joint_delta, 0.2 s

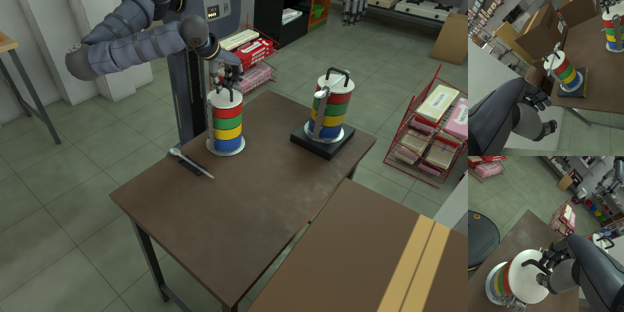R joints 52 68 -43 123 109 -79 -46, 386 -213 237, 5 0 -100, -7 100 0, 15, tips 15 32 124, 22 61 125, 4 62 125, -13 63 121, -28 64 110. L joints 112 81 -97 114 110 -61 -16, 468 296 324, 6 -7 -100, -67 74 -10, 26, tips 15 -26 124, 21 -68 126, 4 -67 125, -12 -68 122, -28 -70 109. Torso joints 696. Camera 1018 -771 734, -53 50 -69, 69 73 0

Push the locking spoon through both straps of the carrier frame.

R503498501499502497503517t500492500i500509500m500508500r500507500l500508500 L500500500500500500500499t500500500i500500500m500501500r500500500l500500500
